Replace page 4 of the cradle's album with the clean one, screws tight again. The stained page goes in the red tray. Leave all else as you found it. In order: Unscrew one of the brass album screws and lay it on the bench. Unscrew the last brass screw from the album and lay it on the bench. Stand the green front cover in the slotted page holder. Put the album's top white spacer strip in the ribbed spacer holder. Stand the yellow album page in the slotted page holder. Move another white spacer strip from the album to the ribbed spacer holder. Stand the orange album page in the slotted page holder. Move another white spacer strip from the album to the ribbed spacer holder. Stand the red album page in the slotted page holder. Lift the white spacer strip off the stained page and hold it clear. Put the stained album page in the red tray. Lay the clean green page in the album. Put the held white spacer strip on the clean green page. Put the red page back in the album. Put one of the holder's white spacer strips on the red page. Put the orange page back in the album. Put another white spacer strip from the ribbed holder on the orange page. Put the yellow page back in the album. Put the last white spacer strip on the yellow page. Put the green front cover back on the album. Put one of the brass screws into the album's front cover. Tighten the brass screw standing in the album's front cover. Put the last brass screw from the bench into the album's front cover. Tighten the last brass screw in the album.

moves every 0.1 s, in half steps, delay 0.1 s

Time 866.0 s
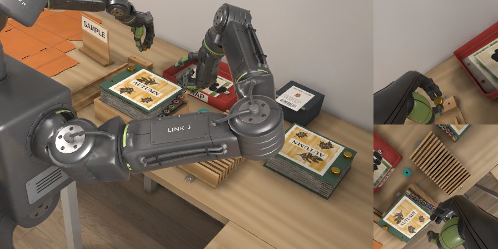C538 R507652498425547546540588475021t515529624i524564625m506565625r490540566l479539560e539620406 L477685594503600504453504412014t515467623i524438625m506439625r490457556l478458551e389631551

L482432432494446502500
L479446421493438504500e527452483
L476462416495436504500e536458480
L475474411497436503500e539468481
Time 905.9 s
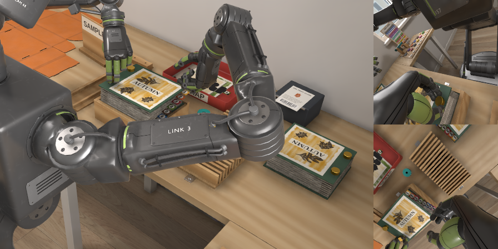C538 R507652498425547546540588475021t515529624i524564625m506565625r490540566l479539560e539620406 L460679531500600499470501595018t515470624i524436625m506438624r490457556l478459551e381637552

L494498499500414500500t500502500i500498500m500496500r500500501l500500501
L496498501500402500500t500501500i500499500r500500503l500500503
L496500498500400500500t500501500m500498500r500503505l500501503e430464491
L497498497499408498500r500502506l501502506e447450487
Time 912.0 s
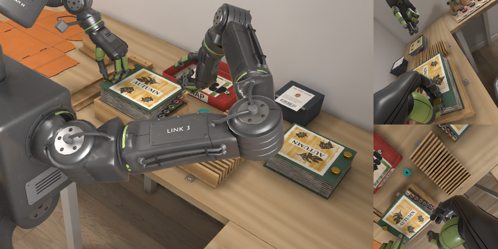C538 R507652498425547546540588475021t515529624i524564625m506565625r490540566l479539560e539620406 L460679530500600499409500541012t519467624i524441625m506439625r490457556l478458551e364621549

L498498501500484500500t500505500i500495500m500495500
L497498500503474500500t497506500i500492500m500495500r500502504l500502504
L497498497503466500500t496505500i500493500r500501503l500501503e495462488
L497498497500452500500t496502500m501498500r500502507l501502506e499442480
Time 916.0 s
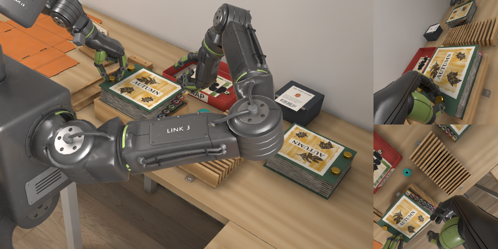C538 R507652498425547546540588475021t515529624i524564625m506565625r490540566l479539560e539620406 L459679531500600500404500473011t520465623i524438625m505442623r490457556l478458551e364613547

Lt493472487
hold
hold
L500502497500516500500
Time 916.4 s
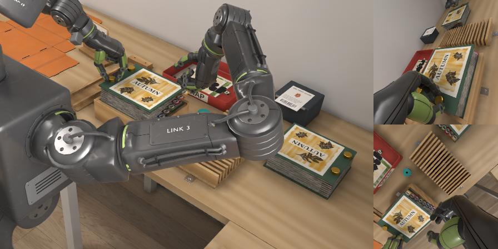C538 R507652498425547546540588475021t515529624i524564625m506565625r490540566l479539560e539620406 L459679531500600500403500477011t520465623i524438625m505442623r490457556l478458551e364612546

L500502497500528500500t492472487
L500502497500522500500
hold
Lt502472488i497519493m500511496
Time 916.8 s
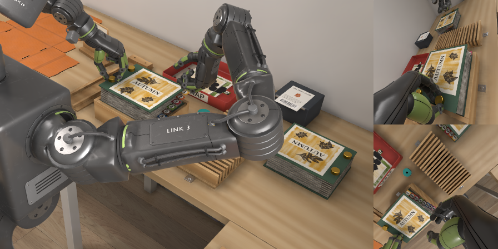C538 R507652498425547546540588475021t515529624i524564625m506565625r490540566l479539560e539620406 L460679532501600501400501490002t506459620i524438625m505445622r490457556l478458551e363614547

Lt512481491m500510496
Lt512484493i497514495
L495498497t511493498i498508497m500507497r500501502l500501501
L499496498t508511505i499497500m500498500r500502506l500501503
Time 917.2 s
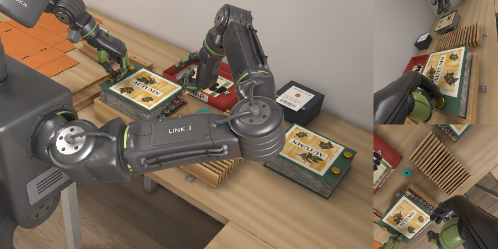C538 R508652498425547546540588475021t515529624i524564625m506565625r490540566l479539560e539620406 L461679532501600501400501491000t507450617i524443624m506442624r490457556l478458551e363614547

Lt506522506i500490501m500491501r500503507l501503506
L495498497498500501500t506525506i501488501m500491501r500501507l501502507
L492500494t508527506i501491501
L492502494t509522504i500497501m500497501r500499503
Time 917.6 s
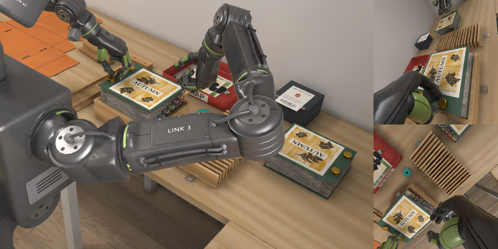C538 R507652498425547546540588475021t515529624i524564625m506565625r490540566l479539560e539620406 L460678532500600501400500491020t511468622i524433625m506434625r490460564l479461558e363614547

L493500495500494500500t505509502r500500502l500500501
L495498497500488500500t500497500
L496498498500476500500t497493499
L497500497500460500500t497493499
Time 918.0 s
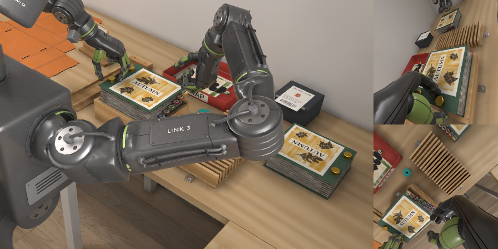C538 R507652498425547546540588475021t515529624i524564625m506565625r490540566l479539560e539620406 L459679531500600500401500484033t517479625i524432626m506432625r490460566l479461559e363613546

L497500497500440500500e528502505
L499498498500422500500e547512510
L500500500500436500500
L499502498500470500500
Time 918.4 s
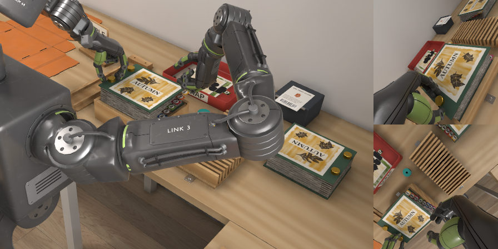C538 R507652498425547546540588475021t515529624i524564625m506565625r490540566l479539560e539620406 L459679531500600500419500442028t515474624i524432626m506432625r490460566l479461559e371613547

hold
hold
L497500497t500499500i500503500m500503500
Lt500490500i500506500m500510500
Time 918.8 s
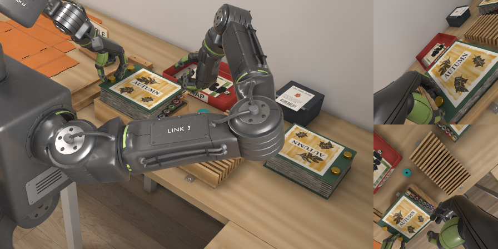C538 R507652498425547546540588475021t515529624i524564625m506565625r490540566l479539560e539620406 L459679531500600500423500436027t515474624i524432626m506432625r490460566l479461559e372613547

Li500507500m500505500
Lt500496500i500507500m500506500
L497502497t501495499i500504499m500503499
L499504498t502482493i498509496m499510495r500500498l500499498
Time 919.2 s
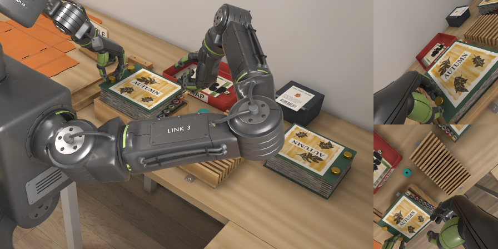C538 R507652498425547546540588475021t515529624i524564625m506565625r490540566l479539560e539620406 L459679531500600500423500436016t515469625i524437626m507439626r490460566l479461559e372613547

Lt504470487i497515494m499515493r500500497l501500497
L497504500500502500500t505467485i497516494m499515492l501499497
L497504500500506500500t505468485i498517494m499516492r500500497l501499497
L497502500500512500500r500500497
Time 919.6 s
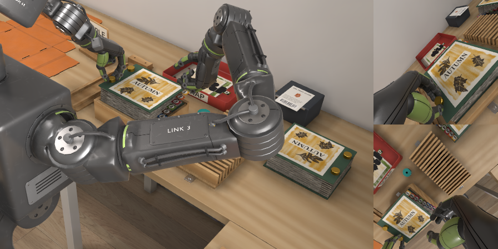C538 R507652498425547546540588475021t515529624i524564625m506565625r490540566l479539560e539620406 L459679530500600500422500437012t515466624i523439625m506440625r490460563l479461556e372613547

L497502500500524500500m499516492l500500498
L499502498500532500500t504469485r500500497l500500498
L500502497500536500500t502470486m500513493l500500498
L500502497498538501500t501471487i496516494m501511494r500499497l500499498
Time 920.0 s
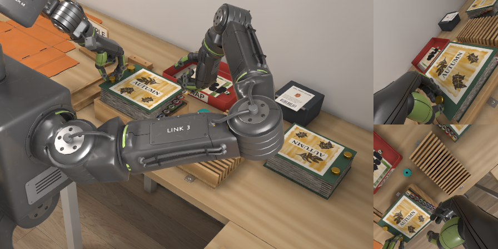C538 R507652498425547546540588475021t515529624i524564625m506565625r490540566l479539560e539620406 L459679531500600501411501454010t518466624i525438625m505444624r490460559l479460553e367616548

L500502497498540501500t499473488m501509495l500499498
L501502494499536498500t497474489i496515494m501507496r500499498
L501502494499524498500t496475489m500505497l500499499e492504499
Lt495476490i498515495m500504498r499499499
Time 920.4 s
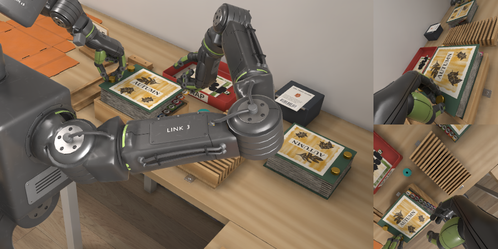C538 R507652498425547546540588475021t515529624i524564625m506565625r490540566l479539560e539620406 L459679532501600500403501476010t517465624i523437626m505446623r490459557l478459551e363618548

L501502492t498476490i498518494
Lt499474489m501505498r499499499
Lt499480492i498514495m500504498r500499499
L501500494498500501500t504495499i499504499m500501500r501500500
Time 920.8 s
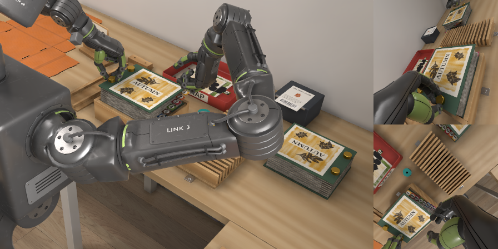C538 R507652498425547546540588475021t515529624i524564625m506565625r490540566l479539560e539620406 L459679532501600500403501476004t509461622i524437626m506447623r490458556l478458551e363617548

L499500493500498503500t509508502i499498500m500498500r500501500
L498498491501496502500t509509502i499495500m500495500
L498498488500498500500t508510502i500494500m499493500
L501496492499502498500t504509501i500493500m500488502r500500502l501502502
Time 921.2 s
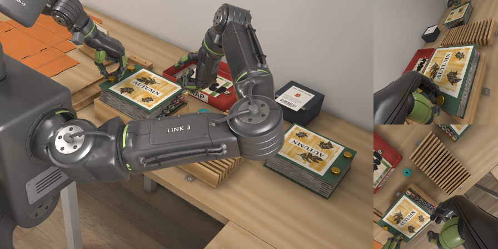C538 R507652498425547546540588475021t515529624i524564625m506565625r490540566l479539560e539620406 L459679531500600501403500474014t514468623i524434625m505444623r490459556l478458551e363617548

L501496494499512498500t501507501i500494500m501487502r500501506l501503503
L499496498500534497500t499504501i500501500m501488502r500501505l500501504
L497496500502558493500t499501500m501497501l500501503
L497498503501568492500r500500502
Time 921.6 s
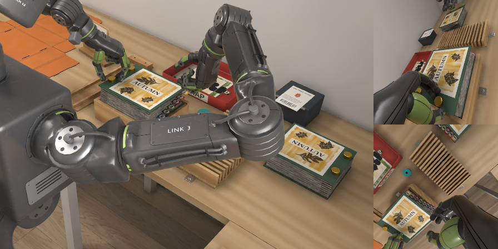C538 R507652498425547546540588475021t515529624i524564625m506565625r490540566l479539560e539620406 L459679530501600500400501491031t516475624i524430625m506429625r490460561l478460555e361620549

L498500504498568491500m500503500r500500502l500500502e490560513
L498502501499546493500m500502500r500500502l500500502
L497504500500520497500r500500502
Lr500500502l501500502
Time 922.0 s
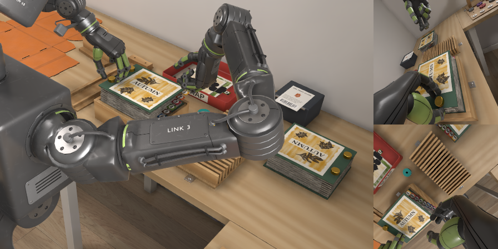C538 R507652498425547546540588475021t515529624i524564625m506565625r490540566l479539560e539620406 L460679531506600498405507530028t515475624i524432625m506432625r490460564l478461557e359629550

Lr500500502
Ll501500502
hold
Lt500497500i500505500m500505500l500500501
L499498498t500489500i500511500m500511500
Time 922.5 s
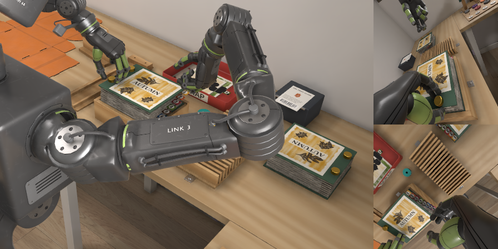C538 R507652498425547546540588475021t515529624i524564625m506565625r490540566l479539560e539620406 L459679531506600498405506531027t515474624i524433625m506433625r490460566l479461559e359629550

Li500506500m500508500
Lt500494501i500501500m500506500
Lt500496498i499505498m500504498
Lt502481492i498513495m499511494r500500498l500500498
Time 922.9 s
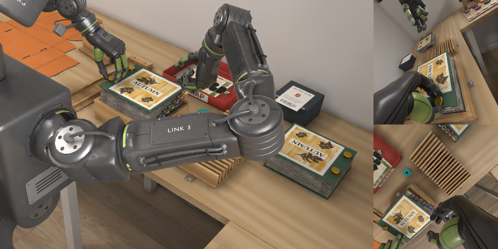C538 R507652498425547546540588475021t515529624i524564625m506565625r490540566l479539560e539620406 L460679531506600498405506531016t515468625i524437626m506439626r490460566l479461560e360628550

Lt504468484i496520492m499517490r500500497l501500497
Lt504464482i496521492m499519490
Li496521492r500500497l501499497
Lm498519490r500500497
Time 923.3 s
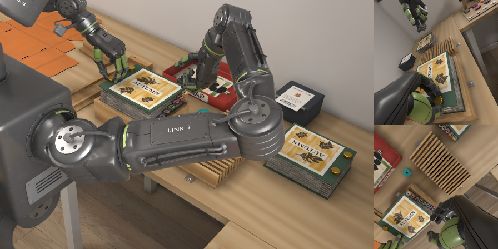C538 R507652498425547546540588475021t515529624i524564625m506565625r490540566l479539560e539620406 L460679531506600498405506531012t516466624i524439625m508440625r490460563l479461557e359628550

L496500495i495521491l500500498
Lt503466483r500500497l500500498
Lt503467484i495520492m496518491l500500498
L496500495500506500500t503468485i496520492r500499497l500499498
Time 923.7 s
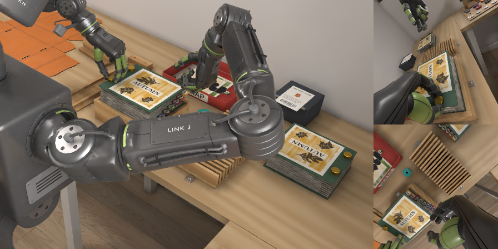C538 R507652498425547546540588475021t515529624i524564625m506565625r490540566l479539560e539620406 L460679531506600498405506530012t516466624i524439626m509440625r490460560l479460554e359628550

L497500497500512500500
L500500500500522500500
L500500500500532500500t504469485i497519492m501515492r500499498l500499498
L499500498500536500500
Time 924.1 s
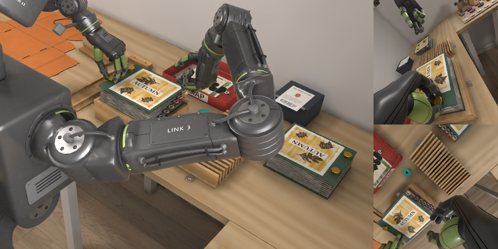C538 R507652498425547546540588475021t515529624i524564625m506565625r490540566l479539560e539620406 L460679531506600497411507544011t516466624i523439626m504443625r490459557l478459552e361631551

L499500498500536500500t502469485i497520492m501513493
L497500497500536500500r499498499
L497498497501536502500i497521491
L497498497501526502500
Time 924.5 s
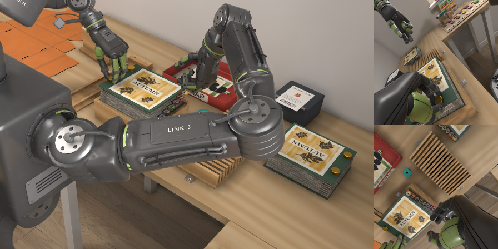C538 R507652498425547546540588475021t515529624i524564625m506565625r490540566l479539560e539620406 L460679531505600496425507565010t520465623i524438626m504444625r490457556l478458551e366635552

Lt497471486
L496498495
Lt495470486
L497498500500500500500
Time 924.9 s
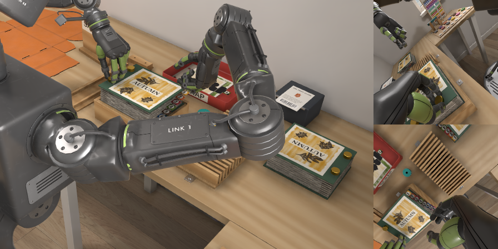C538 R507652498425547546540588475021t515529624i524564625m506565625r490540566l479539560e539620406 L460679531505600495428506569010t521465623i524438626m504444624r490457556l478458551e367635552

Lt494470486
hold
Lt493470486
Lt497474488i497520492m501511494
L497498497t496487496i499509498m501505498
L496498495503498500500t500501500i500499500m500499500
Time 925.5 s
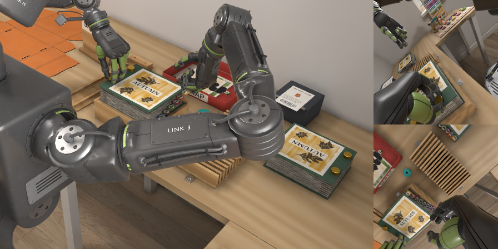C538 R507652498425547546540588475021t515529624i524564625m506565625r490540566l479539560e539620406 L460679531505600495427507568010t521466623i525438626m504444625r490457556l478458551e367635552

L496498495501496502500t500502500i499497500m499497500
L496498495500494500500t500504500i499495500m499495500
L497496497500492500500t498509500i499492499m500489500r500501502l500501501
L499494498500490500500t496510500m501488500r500502506l501502506
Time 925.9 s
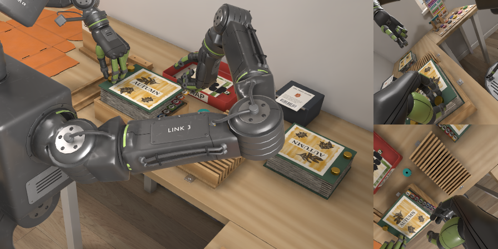C538 R507652498425547546540588475021t515529624i524564625m506565625r490540566l479539560e539620406 L460679531505600496424506565021t520471624i524433626m503438625r490457556l478459551e366635552

L499494498500492500500t496506500i500497499m502491500r500501505l500501504
L498494501500494500500t497501500m502497500r500501503l500501503
L498494501i500501500m502501500r500502504l500500502
Lt499499501
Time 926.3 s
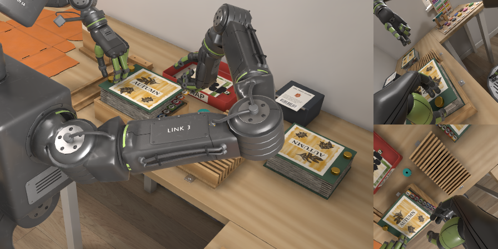C538 R507652498425547546540588475021t515529624i524564625m506565625r490540566l479539560e539620406 L460678531504600496421506561032t516476624i524430625m506429625r490459561l478460555e365634552

hold
Li500501500r500500502l501500502
Lt499500500
L499494498r500499501
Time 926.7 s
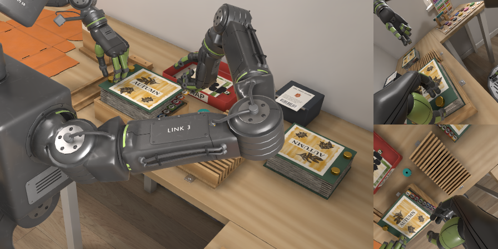C538 R507652498425547546540588475021t515529624i524564625m506565625r490540566l479539560e539620406 L460678531504600496421506561030t515476625i523431625m506431625r490461565l479460558e365634552

L499488498r500499501l500500501
L501482502502496499500
L506480508502494499500
L511482517500490500500
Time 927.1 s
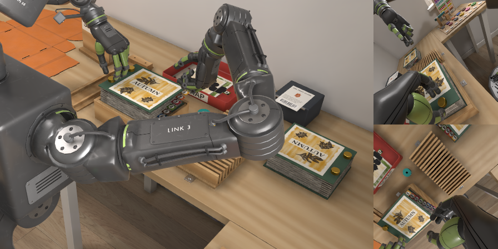C538 R507652498425547546540588475021t515529624i524564625m506565625r490540566l479539560e539620406 L461675532505600497419506559030t515476624i523431625m506431625r490460566l478460559e365633552

L518486524500484500500l501501501
L522490529500480500500
L524494532500478500500e513488500
L524496535500478500500e513490500
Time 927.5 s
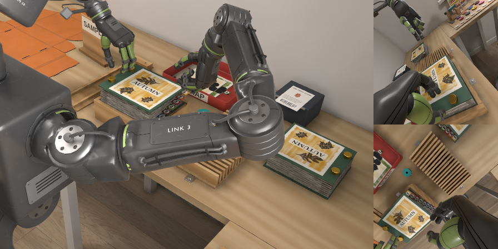C538 R507652498425547546540588475021t515529624i524564625m506565625r490540566l479539560e539620406 L465674538505600497412506548030t515476624i523431625m506431625r490460566l479461560e368631552

L525496533499478498500e513492500
L523500530500478500500
L519502526502482499500
L513506518502488499500
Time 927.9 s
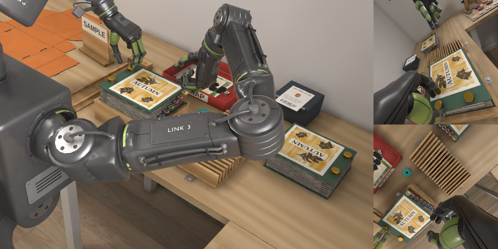C538 R507652498425547546540588475021t515529624i524564625m506565625r490540566l479539560e539620406 L470674545506600498406506534030t515476624i523431625m506431625r490460566l479461560e371629552

L507510512500492500500
L502510506500496500500
L498508501
hold
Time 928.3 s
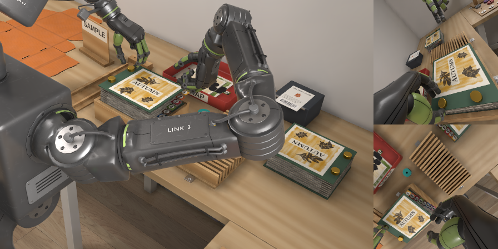C538 R507652498425547546540588475021t515529624i524564625m506565625r490540566l479539560e539620406 L472676547506600498405506531030t515476624i523431625m506431625r490460566l479461560e372630552

hold
L499498498
hold
Lt500498500i500501500m500501500
L499502498t500496499
L497508497t500499500i500500501
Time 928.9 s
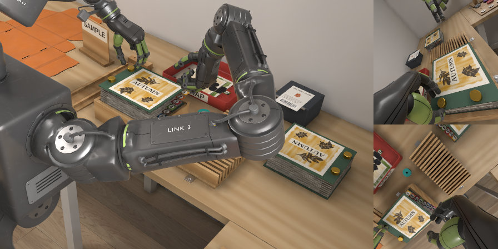C538 R507652498425547546540588475021t515529624i524564625m506565625r490540566l479539560e539620406 L472677547506600498405506531027t515474624i523432625m506432625r490460566l479461560e372630552

L497512497t500494499i500502500m500502500r500500499l500500499
L497510500t500501500i500501500m500500501r500500499l500499500
L499506498r501500500
L499504498r500500501
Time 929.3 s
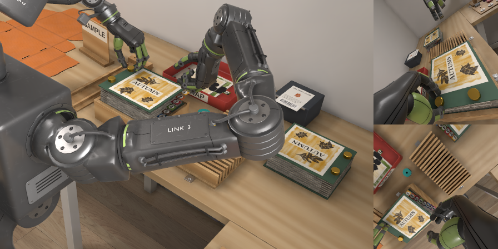C538 R507652498425547546540588475021t515529624i524564625m506565625r490540566l479539560e539620406 L472679546506600498405506531027t515473624i523433625m506432626r490460566l479460560e371632552

hold
Ll500501500
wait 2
Lt500493500i500508500m500509499
Lt500496500i500502500m500504499r500500499
Lt500500501i500501500
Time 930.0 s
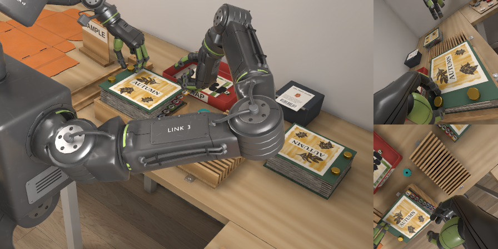C538 R507652498425547546540588475021t515529624i524564625m506565625r490540566l479539560e539620406 L472679546506600498405506531021t515471624i524436625m507436625r490460567l479461560e371632552

Lt500497500i500505500m500505500
Li500505500m500504500
Lt500495500i500505500m500505500
Lt501494499i499504499m500503499
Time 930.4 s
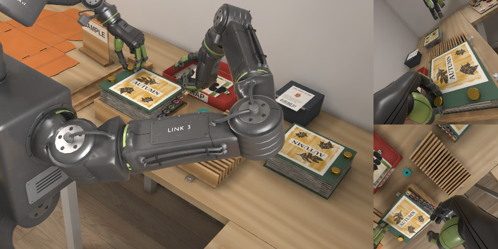C538 R507652498425547546540588475021t515529624i524564625m506565625r490540566l479539560e539620406 L472679546506600498405506531016t515470625i524439626m507439626r490460566l479461560e372632552

L497500500t502479492i498511496m499510495r500500498l500499498
Lt504465484i497517493m499516491r500500497l501500497
Lt505462480i497520491m499519490r500500497l501499497
Li497520491m499519490r500500497l501499497
Lt505463481m497520489r500500497
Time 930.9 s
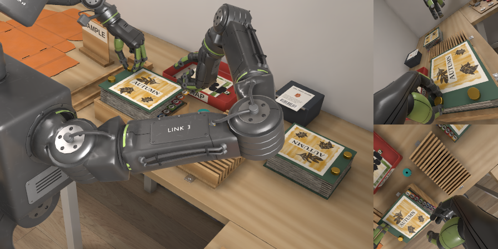C538 R507652498425547546540588475021t515529624i524564625m506565625r490540566l479539560e539620406 L472680547506600498405506530012t517467624i526441625m511439625r490460563l479460556e371632552

Lt503463482i494519492m494520490r500500497l500500498
Lt504465483i494517493m496519490r500500497l500500498
Lt506468484i494517493m504514493l500500498
Lt506470485m505513493r500499497l500499498
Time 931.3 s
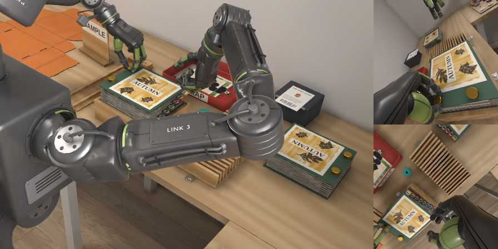C538 R507652498425547546540588475021t515529624i524564625m506565625r490540566l479539560e539620406 L471680547506600498405506531007t515464623i527441625m502443624r490460559l479460554e371632552

L502498496500502500500t504472487i493517493m503513493l500499498
L501498494500508500500t502474488i493518493m501512493
L499498493500514500500t500476490i494517493m500511494r500499499l500499499
L499498493500526500500t499477491m500509495l500499499
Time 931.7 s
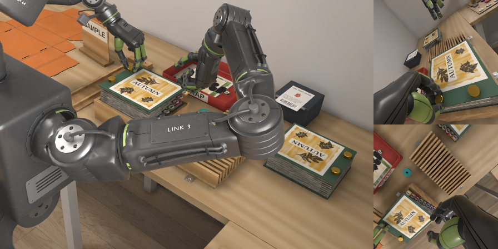C538 R507652498425547546540588475021t515529624i524564625m506565625r490540566l479539560e539620406 L471680547506600498407507535010t518465623i526438626m506443625r490459557l478459552e372633552

L499498493500534500500t499478491i495517494r499499499
L499498493500538500500t498478491m500508495r499499499e533510501
L499498493500538500500t497477490i495518493r500498499
L499498493500538500500t496474488i496522491m500509494
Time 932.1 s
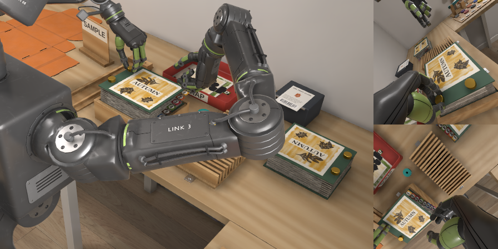C538 R507652498425547546540588475021t515529624i524564625m506565625r490540566l479539560e539620406 L472680547506600496418507557010t520465624i524437626m505445625r490458556l478458551e377635553

L496498493500534500500t495472487i496523491m501509494r500499500
L496498493501520502500t494471487i496524490m501509494
Li496522492
L495498491500504500500t496472487m500508495
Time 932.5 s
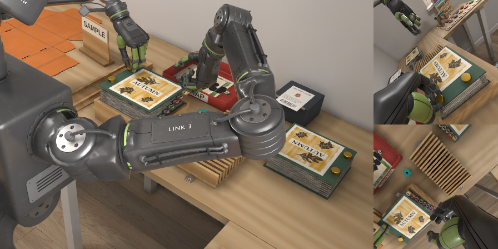C538 R507652498425547546540588475021t515529624i524564625m506565625r490540566l479539560e539620406 L472679548505600496427507568009t515464623i524436626m506446624r490457556l478458551e381637553

Lt500474488i496521492m500507495
Lt509479492i496522492m500507497
Lt511482493i497517494m499508496
hold
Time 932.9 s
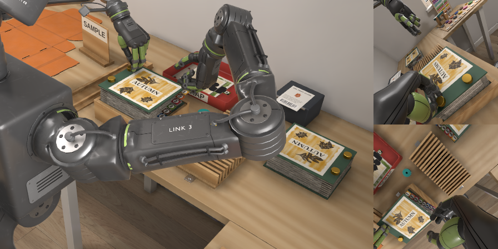C538 R508652498425547546540588475021t515529624i524564625m506565625r490540566l479539560e539620406 L473679547506600496428507569000t506458621i525440626m506447623r490457556l478458551e381637553

L495500497t511487495i497513495m499504497r500501501l501501501
L500496500t510501501i499503498m501495501r500500503l500501501
L503496500t509514503i500493499m501486502r500502508l501503505
Lt508518503i499491499m501484502r500502508l500502505
